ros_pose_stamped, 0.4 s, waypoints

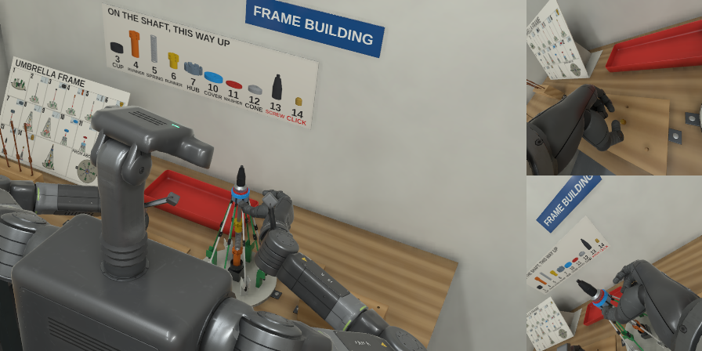R 528 31 293, 40 87 -27, 91 -42 0, 34, tips 15 13 124, 15 80 125, 6 44 74, -10 40 66, -21 39 59. L 506 326 69, 6 -9 -99, -77 -63 1, 8, tips 17 -30 106, 18 -63 108, 7 -43 74, -10 -40 66, -21 -39 59. Base. Camera -572 -457 1247, 74 32 -59, 44 -90 6
right_pose: {position: {x: 0.5278, y: 0.0309, z: 0.2933}, orientation: {x: -0.671, y: -0.428, z: -0.510, w: 0.326}}
right_gripper: {position: 0.0337}
right_thumb: {thumb_x: 0.0148, thumb_y: 0.0131, thumb_z: 0.1239}
right_index: {index_x: 0.0152, index_y: 0.0799, index_z: 0.1251}
right_middle: {middle_x: 0.0058, middle_y: 0.0437, middle_z: 0.0741}
right_ring: {ring_x: -0.0097, ring_y: 0.0399, ring_z: 0.0657}
right_little: {little_x: -0.0215, little_y: 0.0392, little_z: 0.0594}
left_pose: {position: {x: 0.5064, y: 0.3258, z: 0.0691}, orientation: {x: 0.903, y: -0.427, z: 0.046, w: 0.029}}
left_gripper: {position: 0.0084}
left_thumb: {thumb_x: 0.0172, thumb_y: -0.0297, thumb_z: 0.1059}
left_index: {index_x: 0.0178, index_y: -0.0628, index_z: 0.1077}
left_middle: {middle_x: 0.0065, middle_y: -0.0432, middle_z: 0.0738}
left_ring: {ring_x: -0.0099, ring_y: -0.0402, ring_z: 0.0655}
left_little: {little_x: -0.0214, little_y: -0.0392, little_z: 0.0590}
base: {forward: 0.0000, left: 0.0000, turn_left: 0.000}

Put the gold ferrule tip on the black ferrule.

right_pose: {position: {x: 0.5404, y: 0.0585, z: 0.2844}, orientation: {x: -0.670, y: -0.427, z: -0.512, w: 0.328}}
right_index: {index_x: 0.0150, index_y: 0.0798, index_z: 0.1251}
right_middle: {middle_x: 0.0067, middle_y: 0.0439, middle_z: 0.0730}
right_ring: {ring_x: -0.0098, ring_y: 0.0406, ring_z: 0.0652}
right_little: {little_x: -0.0209, little_y: 0.0395, little_z: 0.0586}
left_pose: {position: {x: 0.5061, y: 0.3362, z: 0.0357}, orientation: {x: 0.906, y: -0.424, z: 0.000, w: -0.002}}
left_gripper: {position: 0.0083}
left_thumb: {thumb_x: 0.0178, thumb_y: -0.0300, thumb_z: 0.1054}
left_index: {index_x: 0.0172, index_y: -0.0632, index_z: 0.1081}
left_middle: {middle_x: 0.0066, middle_y: -0.0433, middle_z: 0.0739}
left_ring: {ring_x: -0.0098, ring_y: -0.0403, ring_z: 0.0668}
left_little: {little_x: -0.0214, little_y: -0.0397, little_z: 0.0593}
base: {forward: -0.0002, left: 0.0003, turn_left: 0.000}
